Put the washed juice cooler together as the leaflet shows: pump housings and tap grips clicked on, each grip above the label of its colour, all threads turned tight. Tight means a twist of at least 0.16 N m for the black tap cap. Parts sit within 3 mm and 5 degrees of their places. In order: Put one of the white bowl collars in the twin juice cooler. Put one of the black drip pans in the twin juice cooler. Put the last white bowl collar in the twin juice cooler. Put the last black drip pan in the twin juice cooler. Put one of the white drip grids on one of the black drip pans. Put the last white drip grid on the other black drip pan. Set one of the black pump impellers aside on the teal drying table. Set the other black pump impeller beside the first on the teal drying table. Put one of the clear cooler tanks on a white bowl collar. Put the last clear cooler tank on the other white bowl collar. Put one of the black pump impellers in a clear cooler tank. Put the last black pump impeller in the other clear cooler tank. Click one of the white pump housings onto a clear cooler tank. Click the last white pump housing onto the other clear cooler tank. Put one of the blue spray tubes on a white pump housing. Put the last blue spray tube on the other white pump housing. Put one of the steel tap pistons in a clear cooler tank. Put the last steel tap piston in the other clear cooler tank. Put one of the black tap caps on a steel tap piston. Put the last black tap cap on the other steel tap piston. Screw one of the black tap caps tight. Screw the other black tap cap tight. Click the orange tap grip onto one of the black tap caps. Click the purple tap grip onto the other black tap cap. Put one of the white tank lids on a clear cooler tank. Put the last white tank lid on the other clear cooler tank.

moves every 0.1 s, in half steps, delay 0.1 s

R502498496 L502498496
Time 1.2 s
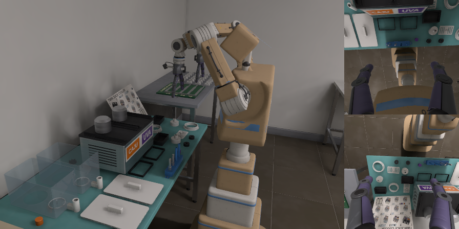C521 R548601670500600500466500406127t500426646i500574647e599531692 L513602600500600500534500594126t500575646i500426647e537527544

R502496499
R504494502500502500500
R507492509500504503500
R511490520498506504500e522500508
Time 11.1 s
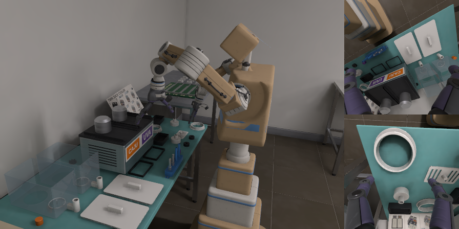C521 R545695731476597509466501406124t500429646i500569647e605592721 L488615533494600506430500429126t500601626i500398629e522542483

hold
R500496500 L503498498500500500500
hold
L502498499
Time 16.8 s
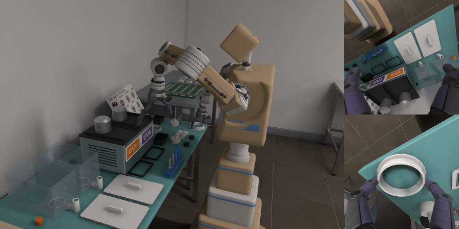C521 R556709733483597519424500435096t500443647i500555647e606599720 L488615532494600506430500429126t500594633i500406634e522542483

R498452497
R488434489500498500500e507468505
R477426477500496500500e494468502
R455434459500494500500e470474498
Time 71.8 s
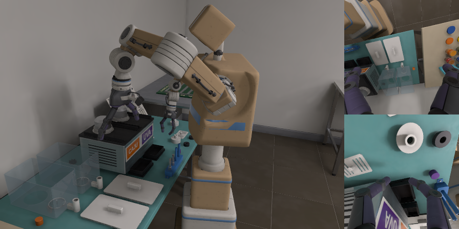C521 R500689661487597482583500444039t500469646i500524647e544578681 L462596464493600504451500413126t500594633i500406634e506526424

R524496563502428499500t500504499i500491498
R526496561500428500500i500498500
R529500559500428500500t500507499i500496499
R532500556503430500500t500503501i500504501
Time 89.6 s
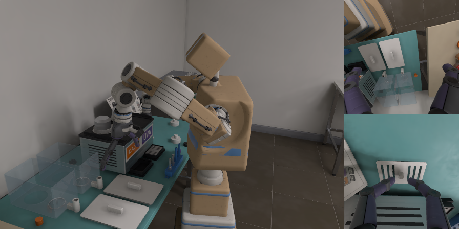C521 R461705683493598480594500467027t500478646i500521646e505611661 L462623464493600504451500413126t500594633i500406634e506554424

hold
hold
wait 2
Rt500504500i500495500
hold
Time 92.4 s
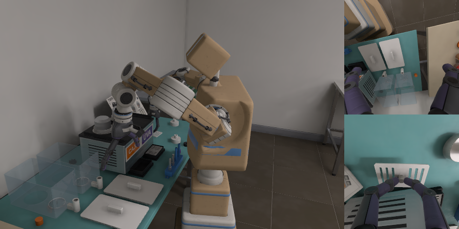C521 R477695677494599490581498441009t500486646i500512646e529599678 L462623464493600504451500413126t500594633i500406634e506554424

R578474425507548479500
R571476416505552478500
R555482405503554482500
R537486396500556484500e457496488
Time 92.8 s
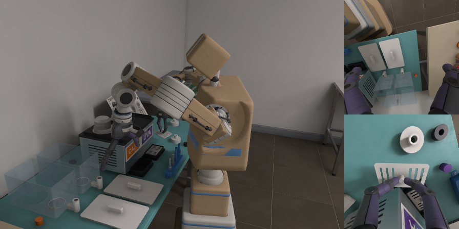C521 R494689662504600497555495417009t500486646i500512646e536598680 L462623464493600504451500413126t500594633i500406634e506554424

R521490391498554488500e439488482
R506492388498552494500e429488475
R488494392499548498500e428496468
R475496392498546504500e417504456
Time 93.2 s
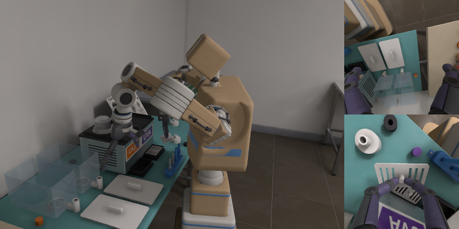C521 R498687640509600495518494402009t500486646i500512646e526596677 L462623464493600504451500413126t500594633i500406634e506554424

R466500397501540507500e416504449
R457502398502538512500e412502437
R452504405504534515500
R448504406505532516500e411492407
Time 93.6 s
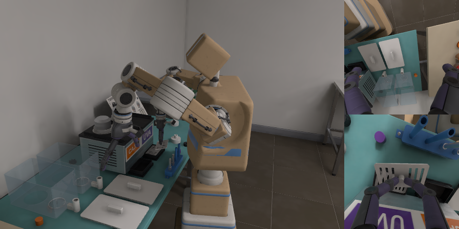C521 R490688618502600495488495401009t500486646i500512646e508597666 L462623464493600504451500413126t500594633i500406634e506554424

R443506410508528517500e415490394
R439508410511526517500e423492380
R438516416510516515500e440498379
R439520423508508517500e457508388
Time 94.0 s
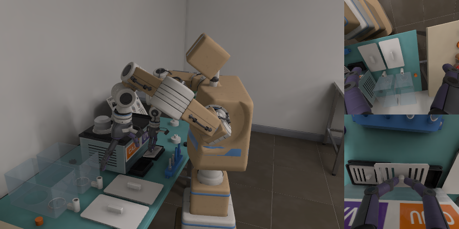C521 R478690598490599502467499406009t500486646i500512646e489595643 L462623464493600504451500413126t500594633i500406634e506554424

R454528442507502515500e474520416
R471532464505500509500
R486522486
hold
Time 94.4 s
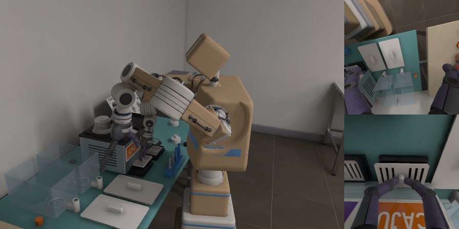C521 R467696585481598508464501407009t500486646i500512646e483599624 L462623463493600504451500413126t500594633i500406634e506554424

hold
hold
hold
hold
hold
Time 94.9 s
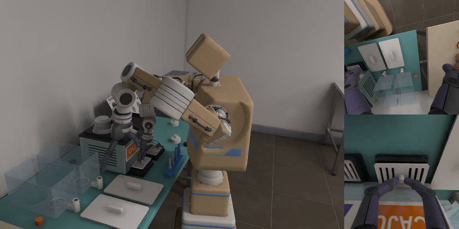C521 R466697585481598508464501407009t500486646i500512646e483599623 L462623463493600504451500413126t500594633i500406634e506554424

R501498504
hold
hold
hold
R500504503
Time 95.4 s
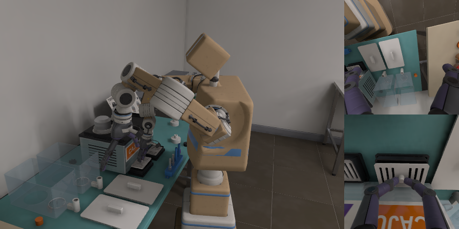C521 R466697585481598508464501407009t500486646i500512646e483599623 L462623463493600504451500413126t500594633i500406634e506554424

R501512504500502500500
R500516503
R501516502
R501516502
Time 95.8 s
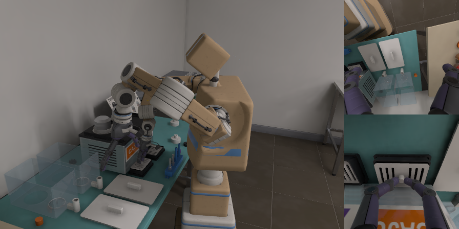C521 R465700585481598509463501407009t500486646i500512646e483601623 L462623463493600504451500413126t500594633i500406634e506554424

R500514500
R503508500
hold
hold
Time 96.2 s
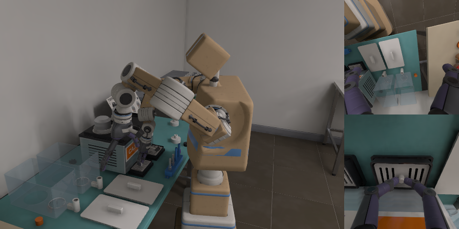C521 R465703585481598509463501407009t500486646i500512646e483604623 L462623463493600504451500413126t500594633i500406634e506554424

Rt500504498i500494498
Rt500499500i500499500
Rt500498500i500502500
Rt500496500i500504500
Rt500493500i500508500
Ri500508500
hold
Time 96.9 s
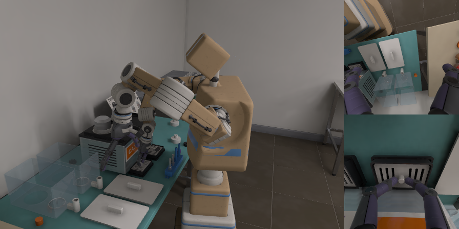C521 R465703585481598509463501407018t500482646i500516646e483604623 L462623463493600504451500413126t500594633i500406634e506554424

Ri500502500
hold
hold
R501468502
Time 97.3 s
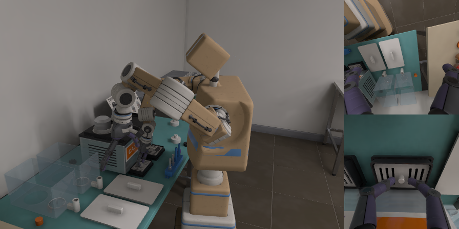C521 R465703585481598509463501407027t500478646i500521646e483604623 L462623463493600504451500413126t500594633i500406634e506554424

R501438502
R503416508e500434513
R505400516499502498500e508410519
R508398532498502497500e517408538
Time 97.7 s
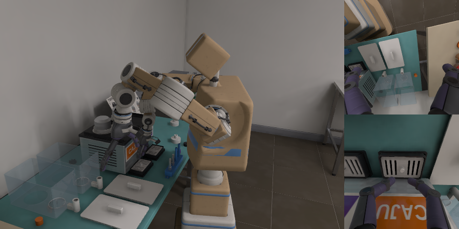C521 R465689586480598508463500407027t500478646i500521646e483596625 L462623463493600504451500413126t500594633i500406634e506554424

R512402547498500494500e528418554
R515408557498500494500e539416559
R515412564498500494500e549424561
R517410566498500494500e555434563
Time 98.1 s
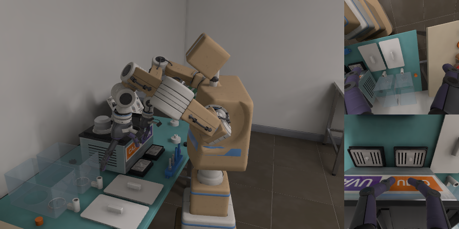C521 R468669596483598506463499407027t500478646i500521646e489576635 L462623464493600504451500413126t500594633i500406634e506554424

R517410566499500493500e563432557
R515408564499500493500e567436549
R516410562e567450546
R513410558499500496500e570450536
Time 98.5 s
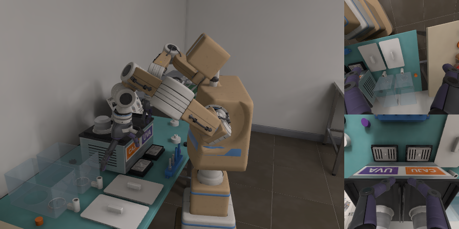C521 R471650610486599505463500407027t500478646i500521646e503562648 L462623464493600504451500413126t500594633i500406634e506554424

R513408558498500494500e568454528
R515406557498500494500e568454518
R514412553499500496500e559458507
R512432547499500496500e542472502
